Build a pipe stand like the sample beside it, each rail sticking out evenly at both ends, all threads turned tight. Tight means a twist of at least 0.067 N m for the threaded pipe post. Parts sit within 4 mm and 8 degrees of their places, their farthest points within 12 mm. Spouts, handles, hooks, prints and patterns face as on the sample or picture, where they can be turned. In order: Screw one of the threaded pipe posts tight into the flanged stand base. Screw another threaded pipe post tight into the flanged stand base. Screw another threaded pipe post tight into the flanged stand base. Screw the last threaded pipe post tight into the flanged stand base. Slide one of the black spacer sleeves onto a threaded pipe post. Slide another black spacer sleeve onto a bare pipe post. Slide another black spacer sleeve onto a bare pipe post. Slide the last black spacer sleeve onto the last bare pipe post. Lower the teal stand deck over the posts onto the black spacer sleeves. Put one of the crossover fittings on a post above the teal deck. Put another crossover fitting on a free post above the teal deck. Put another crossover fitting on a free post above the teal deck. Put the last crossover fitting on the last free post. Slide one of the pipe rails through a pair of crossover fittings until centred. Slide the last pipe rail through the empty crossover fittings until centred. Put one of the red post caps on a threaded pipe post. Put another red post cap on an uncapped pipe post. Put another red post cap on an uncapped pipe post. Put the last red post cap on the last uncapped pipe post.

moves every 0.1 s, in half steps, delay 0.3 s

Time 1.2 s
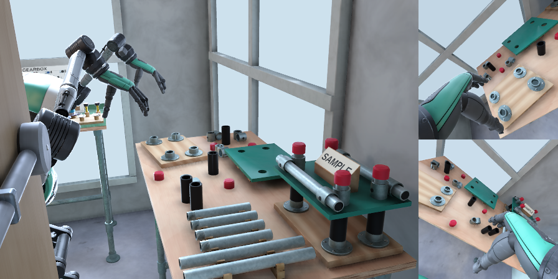C518 R438573540500600500597500524096t515488623i521606624m504606625r487607622l472604602e416564458 L440576639500600500403500477096t515512623i521394624m504394625r487393622l472396602e358581667

hold
R498494500 L498494500
R496484499e509496505 L496484499e508498501
R494472499500500498500e513488508 L494470499500500498500e510490499
R494462499e509476505 L494460499e506476499
R494456497e503466505 L494454499e505466497
R496446497e499458506 L496446497e505456493
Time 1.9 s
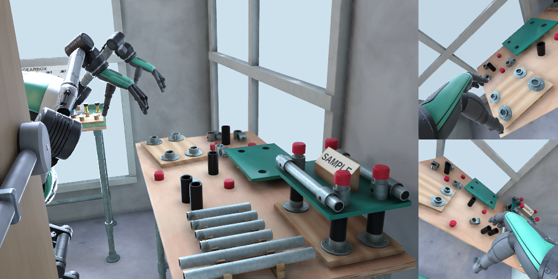C518 R437571540500600500597500524096t515488623i521606624m504606625r487607622l472604602e416563459 L439574639501600500403501477096t515512623i521394624m504394625r487393622l472396602e359581667

R500444500500500500500e497456508 L500444498e505454491
R502448500e495458505 L500448500e503456490
R500456500e493460503 L500456500e499460494
R500458500e494462501 L500458500e499462494
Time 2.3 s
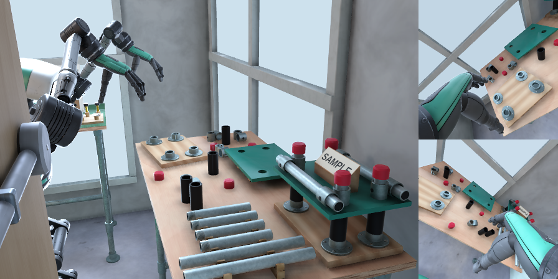C518 R436560540501600500597499524096t515488623i521606624m504606625r487607622l472604602e417556460 L438563638502600500403501477096t515512623i521394624m504394625r487393622l472396602e360573666

R500460500e492460499 L500460500e497462495
R500456500e492458501 L500456500e497458493
R500456500e492458501 L500456500e497458493
R500456500e492458501 L502458500e497458493
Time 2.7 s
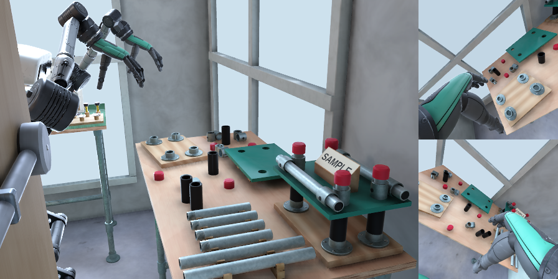C518 R436549540501600500597499524096t515488623i521606624m504606625r487607622l472604602e416545461 L438552638501600500403501477096t515512623i521394624m504394625r487393622l472396602e361562664

R502458500e490458499 L502458500e497460493
R502458500e492460501 L502460500e499462492
R502460500e494462501 L502462500e501464492
R502456500e493460503 L502458500e501462492
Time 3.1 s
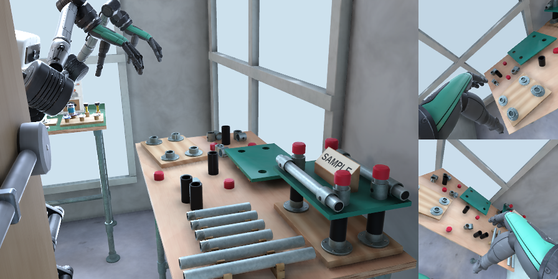C518 R436539540501600500597499524096t515488623i521606624m504606625r487607622l472604602e414536461 L438542638501600500403501477096t515512623i521394624m504394625r487393622l472396602e360553663

R502458500e492460501 L502456500e501462492
R500462500e494464501 L500462500e503466492
R500464500e495466503 L500464500e505470493
R502464500500500502500e497466504 L502464500e507470491
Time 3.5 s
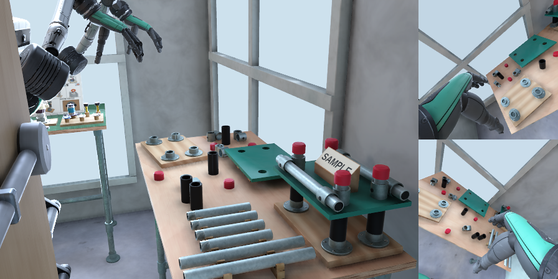C518 R437532540501600500597499524096t515488623i521606624m504606625r487607622l472604602e413530461 L439535639501600500403501477096t515512623i521394624m504394625r487393622l472396602e360547661

R504470501e496468499 L504470501e505472493
R504478501e498474498 L502480500500500502500e503480494
Re502492500 L502492500e509496495
L502498500e507504495
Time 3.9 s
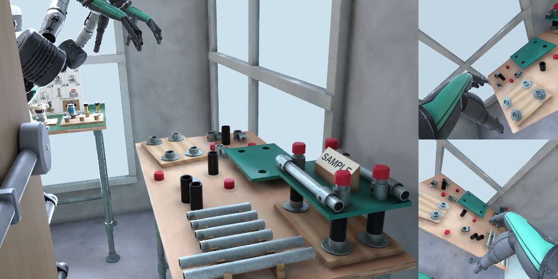C518 R437524540500600500597500524096t515488623i521606624m504606625r487607622l472604602e412522462 L439527639501600500403501477096t515512623i521394624m504394625r487393622l472396602e361540659

Le504508499
hold
hold
hold
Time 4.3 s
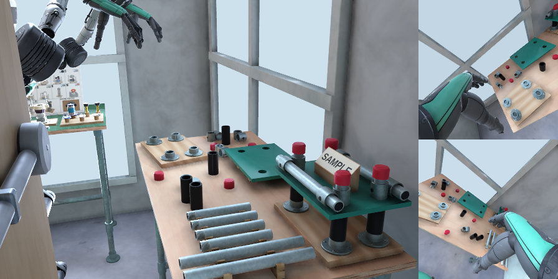C518 R438523540500600500597500524096t515488623i521606624m504606625r487607622l472604602e411519462 L440526639500600500403500477096t515512623i521394624m504394625r487393622l472396602e363539658

B502498501
B508493502
B516486504
B523480506
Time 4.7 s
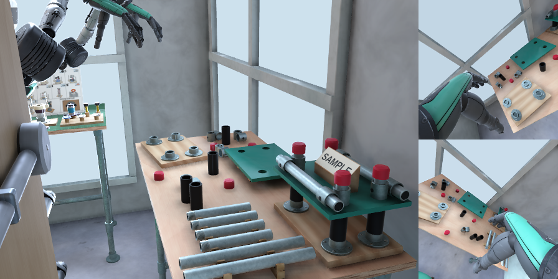C518 R438522540500600500597500524096t515488623i521606624m504606625r487607622l472604602e412519462 L440526639500600500403500477096t515512623i521394624m504394625r487393622l472396602e363539658

B529475508
B533471509
B536468510
B537467510
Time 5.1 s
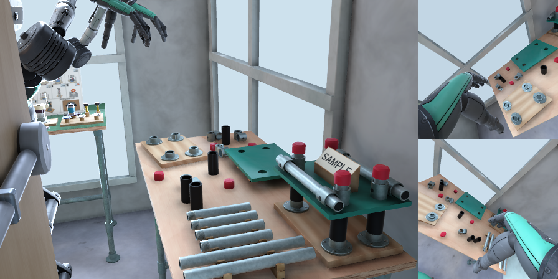C518 R445522538500600500597500525096t515488623i521606624m504606625r487607622l472604602e419519459 L446525636501600500403501476096t515512623i521394624m504394625r487393622l472396602e368539655

B537468510
B534470509
B530474508
B525478507
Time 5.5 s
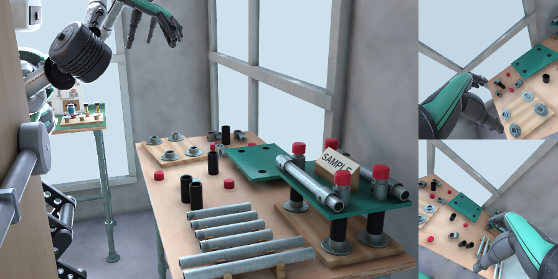C518 R464522531500600500596500528096t515488623i521606624m504606625r487607622l472604602e439519453 L462525629500600500404500473096t515512623i521394624m504394625r487393622l472396602e383539647

B519483505
B512489503
hold
hold
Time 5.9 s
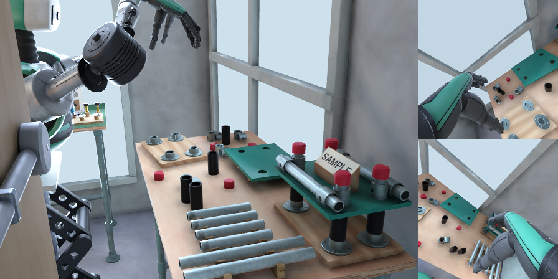C518 R480523526499600500595501530096t515488623i521606624m504606625r487607622l472604602e457519447 L475526625500600500404500471096t515512623i521394624m504394625r487393622l472396602e395539640

hold
hold
hold
hold
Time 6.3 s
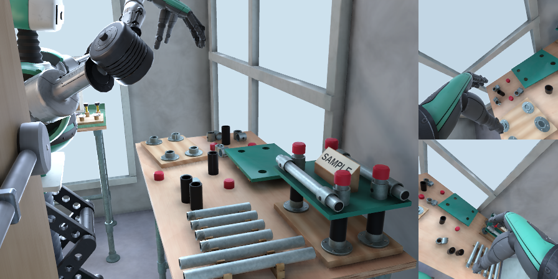C518 R481522526500600500595500530096t515488623i521606624m504606625r487607622l472604602e461519446 L476525624500600500404500471096t515512623i521394624m504394625r487393622l472396602e398538638

hold
hold
hold
hold
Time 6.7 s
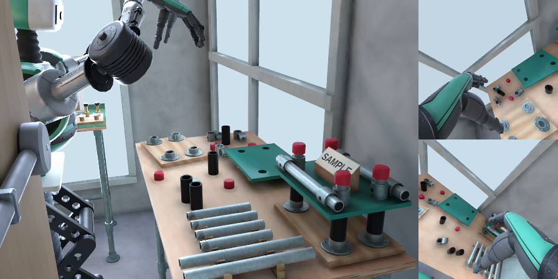C518 R482522526500600500595500530096t515488623i521606624m504606625r487607622l472604602e461519446 L477525624500600500404500471096t515512623i521394624m504394625r487393622l472396602e398539638

Lr500503501
Li501500500m501500500r500525500l501510505
Li502500500m502500500r501555484l504540505
Lr502560458l507563484
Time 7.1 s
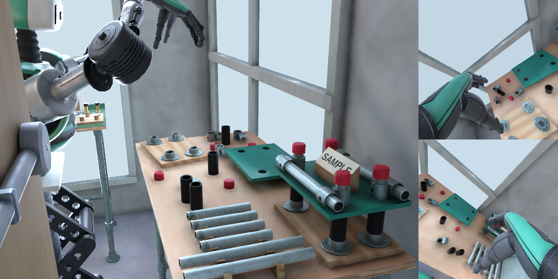C518 R481522526500600500595500530096t515488623i521606624m504606625r487607622l472604602e461519446 L476525624500600500404500471096t515512623i521394624m504394625r487393622l472396602e398538638

Li502500500r502540445l506553458
Lr501514460l503526456
Lr501502483l501504471
Lr501500496
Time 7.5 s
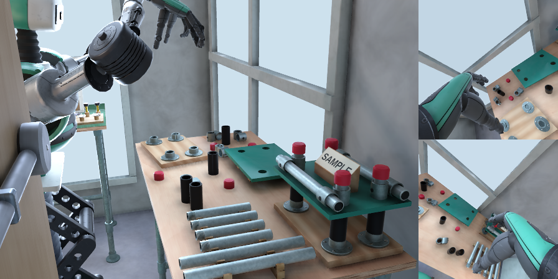C518 R481522526500600500595500530096t515488623i521606624m504606625r487607622l472604602e461519446 L477525624500600500404500471096t515512623i523394624m506394625r489458584l478458590e398538638

R500500502502500502500t500503501i500497501m500497500r500497500l500498501
R495496507507496507500t500508501i500492501m500491500r500491500l500494503e497496495 Lr500500499l500500498
R490492515512492514500t500512501i500489501m500488500r500488500l500492504e491488493
R487490522517490521500t500512500i500488500m500488500r500488500e487484490
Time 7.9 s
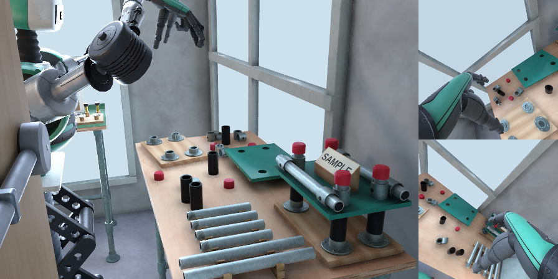C518 R481522526500600500595500530096t515488623i521606624m504606625r487607622l472604602e461519446 L477525624500600500404500471096t515512623i524395624m506394625r490460567l479461561e398538638

R486490528520488527500t500511500i500489500m500488500r500488500l500496502e495494495
R484488530522486529500t500512500i500489500m500488500r500488500l501493503
R485488530524486530500t500514500i500488500m500488500r500488500l501489503
R488490529524488528500t500513500i500489500m500488500r500488500l501484502
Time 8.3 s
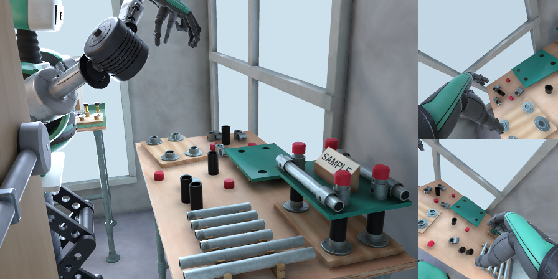C518 R479521530487599509593508536076t515501624i521592625m504593625r488593622l472596606e459518445 L477525624500600500404500470096t515512623i524395624m506394625r490460566l478461560e399539638

R490490527524488528500t500511500i500488500m500488500r500488500l500487501 L500500500
R493490523524490530500t500502500i500498500m500499500r500494500l500492500
R497490522524492530500t501516497i500491498m500496499r500496500l500494500
R501492518522494529500t500501500i500497500m500497500l500497500
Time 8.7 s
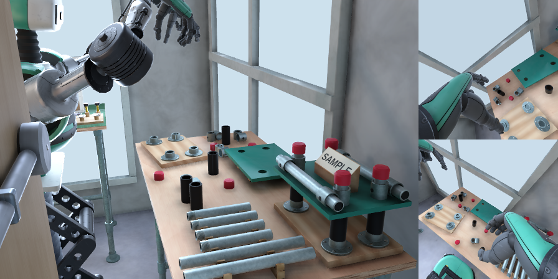C518 R475518537466591523586520547047t515516624i521578626m504578625r488578622l473582610e461520446 L477525624500600500404500471096t515512623i524395624m506394625r490460566l478461560e399538638

R506494517522494531500i500499500m500498500l500497500
R508492513524496532500t501511498i500493499m500495499
R510492512524498532500t500499500i500500501m500499500
R513494508522498531500t501510498i500494499m500497499
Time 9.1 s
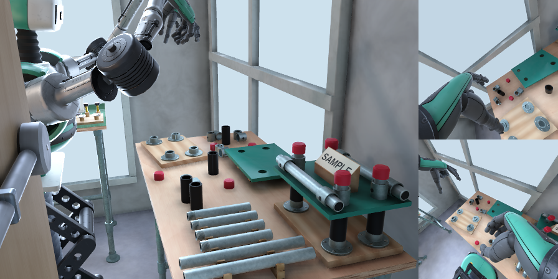C518 R474516542445576534577530556032t515525624i521571625m504573625r488573622l473575609e464525447 L477525624500600500404500471096t515512623i524395624m506394625r490460566l478461560e398539638

R515494508521500533500t499493502i500504501m500501501
R517494507521500533500t499495501
R521494507522500531500t499493501
R523494505522502531500
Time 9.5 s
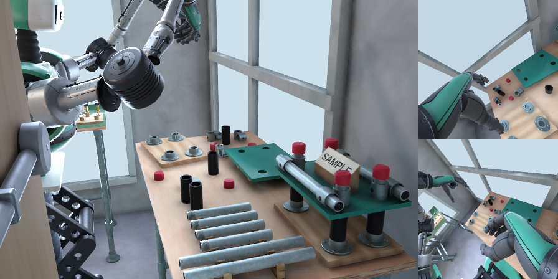C518 R476513545427552545567538564025t516529623i521567625m504571625r488572622l473574610e466534447 L477525624500600500404500471096t515512623i524395624m506394625r490460566l478461560e398539638

R528494502519502533500
R536496499519502533500
R545496496519504533500
R553498494519506535500
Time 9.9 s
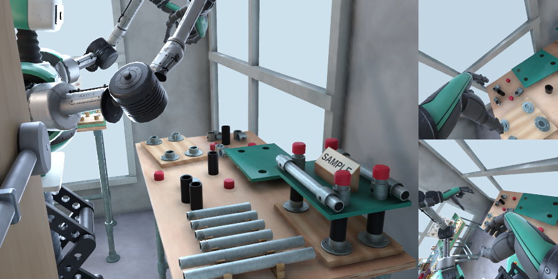C518 R480511546419529551559542569034t515522624i521571626m504572625r488572622l473574610e467539447 L477525624500600500404500470096t515512623i524395624m506394625r490460566l478461560e398539638

R558498490517506535500
R563500487517508535500
R565502485517508535500
R569508484515508535500
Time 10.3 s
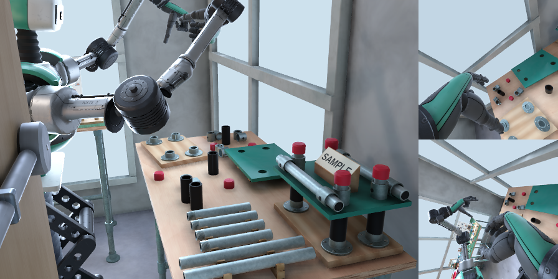C518 R492509545417497556549546574034t515522624i521571626m504572625r488572622l473574610e469547449 L477525624500600500404500471096t515512623i524395624m506394625r490460566l478461560e398539638

R567512485515508535500
R552512487515510535500
R538512489513510534500
R522510491511510534500
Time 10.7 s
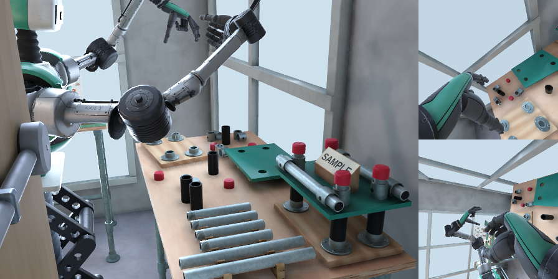C518 R504509542424473559542549577034t515522624i521571626m504572625r488572622l473574610e469551451 L477525624500600500404500471096t515512623i524395624m506394625r490460566l478461560e398539638

R511508494511510536500
R507508497511510536500
R507508497511510536500
R504508499511510536500
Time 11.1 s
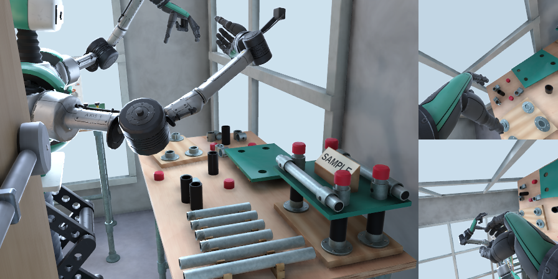C518 R512511541438450560535551578034t515522624i521571626m504572625r488572622l473574610e469558450 L477525624500600500404500471096t515512623i524395624m506394625r490460566l478461560e398539638

R502508498511510536500
R500506498511510536500
R500504498511510536500
R500504500511512536500
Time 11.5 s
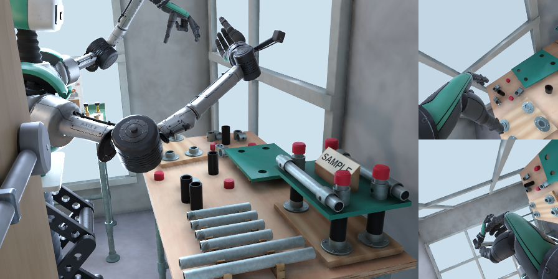C518 R515512540459431559526553580034t515522624i521571626m504572625r488572622l473574610e465565444 L477525624500600500404500471096t515512623i524395624m506394625r490460566l478461560e398539638

R500504500513510536500
R500504500513510536500
R500504500511510536500
R500502500509510536500
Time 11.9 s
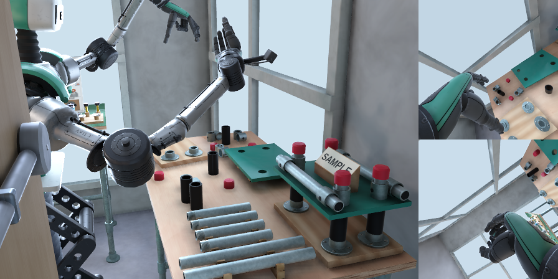C518 R516513540484418556519553583034t515522624i521571626m504572625r488572622l473574610e462571438 L477525624500600500404500471096t515512623i524395624m506394625r490460566l478461560e398539638

R500502500511510536500
R500502500511510534500
R500502500511510534500
R500502500511510536500
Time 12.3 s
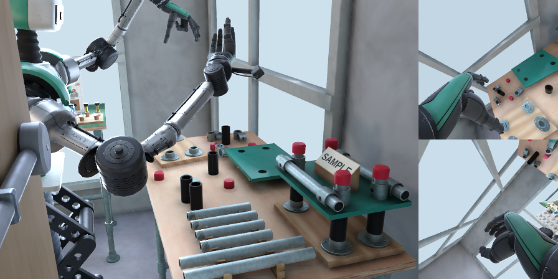C518 R517513539514413548511549586034t515522624i521571626m504572625r488572622l473574610e458574433 L477525624500600500404500471096t515512623i524395624m506394625r490460566l478461560e399539638

R500502500511510536500
R500502500511510536500
R502502500511510536500
R504502501511510536500e504488501
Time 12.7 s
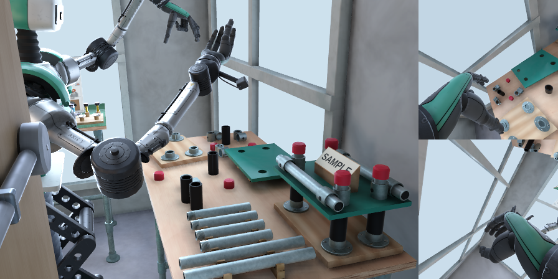C518 R518514539536416540506545589034t515522624i521571626m504572625r488572622l473574610e457573431 L477525624500600500404500471096t515512623i524395624m506394625r490460566l478461560e399539638

R504502499511510536500
R504502499509510538500
R506502499509510538500e511488510
R508502497511510536500
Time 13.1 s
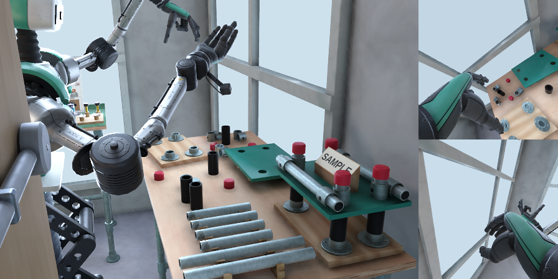C518 R520515538563428529501537593034t515522624i521571626m504572625r488572622l473574610e458570431 L477525624500600500404500471096t515512623i524395624m506394625r490460566l478461560e398538638

R510506497511508536500
R513504496509508536500
R517508494509510536500
R527516492507510537500
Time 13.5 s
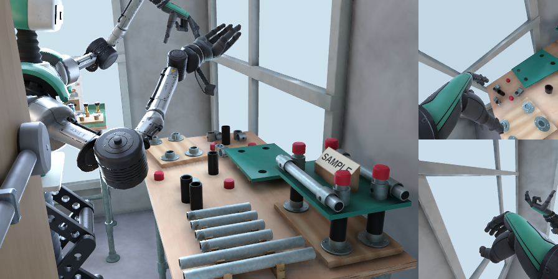C518 R523517538582446519498531595034t515522624i521571626m504572625r488572622l473574610e460568433 L477525624500600500404500470096t515512623i524395624m506394625r490460566l478461560e398539638

R538524487505508537500
R549536481503506537500
R556548478502506539500
R558554474502506539500
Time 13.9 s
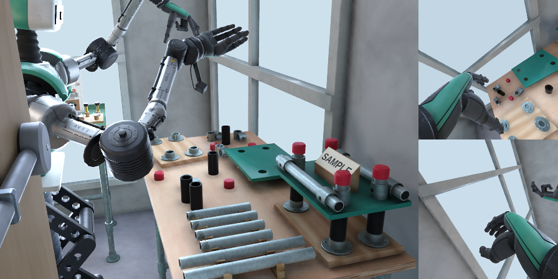C518 R528520536593466512497526597034t515522624i521571626m504572625r488572622l473574610e462566436 L477525624500600500404500470096t515512623i524395624m506394625r490460566l478461560e398539638

R554556476500506538500
R544560474500504538500
R534562477500504538500
R526564475500504538500
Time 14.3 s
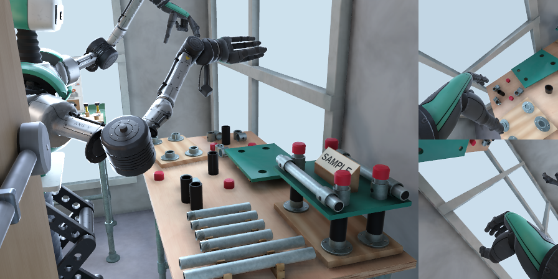C518 R541534531600496507494523597034t515522624i521571626m504572625r488572622l473574610e463563436 L477525624500600500404500471096t515512623i524395624m506394625r490460566l478461560e398539638

R520562477498504538500
R514562476498504540500
R509562477500504540500 L502504500t500497501i500506501m500503500
R507562477500504538500 L510520497500496500500t500491501i500512501m500509500
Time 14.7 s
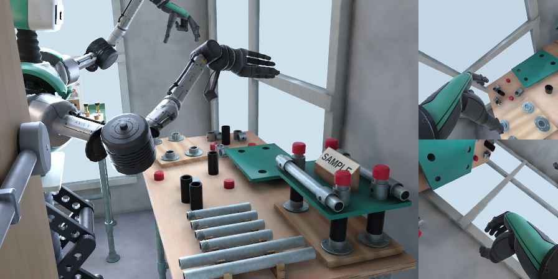C518 R546546526598521504491521597034t515522624i521571626m504572625r488572622l473574610e463563436 L477525624500600500404500471096t515512623i524395624m506394625r490460566l478461560e398539638

R507564477498502538500 L521540497500494500500t500488501i500514501m500512500
R507564479498502538500 L531560494500490500500t500489500i500512500m500512500
R503566478500502540500 L539574494500488500500t500489500i500511500m500512500
R495566477500502538500 L541578494500488500500t500487500i500511500m500512500
